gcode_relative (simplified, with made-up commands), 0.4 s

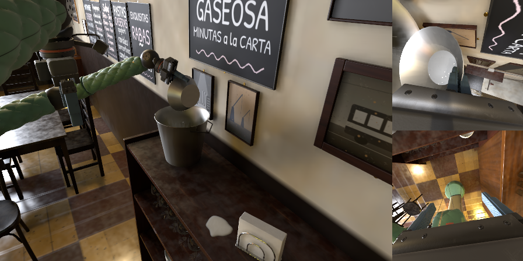R 509 -192 546, 0 0 -100, 0 -100 0, 110. L 1017 182 431, 45 -82 -36, 6 -38 93, 3. Camera 464 -789 780, 47 75 -47, 85 -53 0

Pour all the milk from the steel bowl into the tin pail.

T1 G91 G1 X-0.2 Y-0.4 Z0.0
T2 G91 G1 X1.3 Y-68.8 Z-22.6 A28.2 B2.7 C-2.8 S0.0
